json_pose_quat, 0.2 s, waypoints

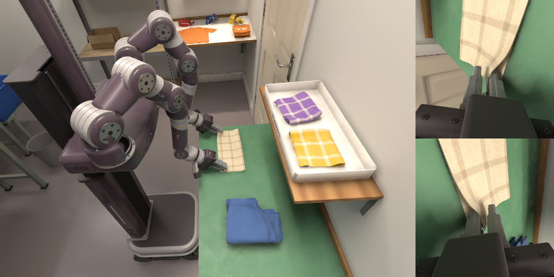R 391 -5 783, 78 0 -62, 62 0 78, 13. L 387 231 783, 78 1 -62, -62 0 -78, 13. Base. Camera 371 -630 1653, -4 68 -73, 100 -2 -7
{"right": {"position": [0.391, -0.005, 0.783], "rotation": [0.306, 0.637, 0.637, 0.308], "gripper": 0.013}, "left": {"position": [0.387, 0.231, 0.783], "rotation": [0.312, -0.638, 0.635, -0.305], "gripper": 0.013}, "base": [0.000, 0.000, 0.000]}

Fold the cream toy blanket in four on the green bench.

{"right": {"position": [0.391, -0.013, 0.784], "rotation": [0.307, 0.637, 0.637, 0.308]}, "left": {"position": [0.387, 0.240, 0.783], "gripper": 0.014}}
